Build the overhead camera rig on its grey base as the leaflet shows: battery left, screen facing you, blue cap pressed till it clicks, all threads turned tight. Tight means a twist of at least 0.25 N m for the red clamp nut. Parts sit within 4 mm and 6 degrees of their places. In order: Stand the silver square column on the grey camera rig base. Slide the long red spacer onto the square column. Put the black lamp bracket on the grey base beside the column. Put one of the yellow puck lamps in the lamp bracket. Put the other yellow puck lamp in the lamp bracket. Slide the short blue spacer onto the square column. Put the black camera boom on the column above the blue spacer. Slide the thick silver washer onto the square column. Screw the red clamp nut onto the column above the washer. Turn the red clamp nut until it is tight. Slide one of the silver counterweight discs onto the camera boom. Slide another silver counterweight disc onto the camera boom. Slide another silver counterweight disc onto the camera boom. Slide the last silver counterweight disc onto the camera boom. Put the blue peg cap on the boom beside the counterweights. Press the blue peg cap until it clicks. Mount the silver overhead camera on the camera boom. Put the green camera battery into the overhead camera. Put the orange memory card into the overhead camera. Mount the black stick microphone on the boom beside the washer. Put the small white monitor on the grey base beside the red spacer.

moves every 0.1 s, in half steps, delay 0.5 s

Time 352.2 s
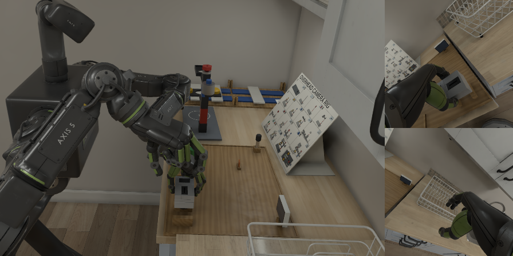C527 R503604406517599499598483494059t515510624i524584625m506584625r490541566l479539560e429608366 L509667475500600500400500498050t515487624i523421625m506422625r490460558l479460553e497618551

L493440521e499442511
L489422540e495416534
L483418559e488410550
L479418573e479412566
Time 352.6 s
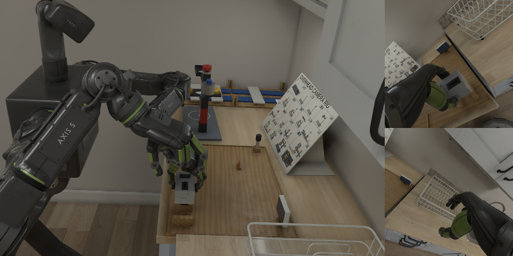C527 R503604406517599499598483494059t515510624i524584625m506584625r490541566l479539560e429608366 L509664475500600500400500498050t515487624i524422625m506421625r490458557l478458551e497616551

L480420581e473428572
L483426584502498501500e473452577
L484432590e468464581
L487438593e453454593
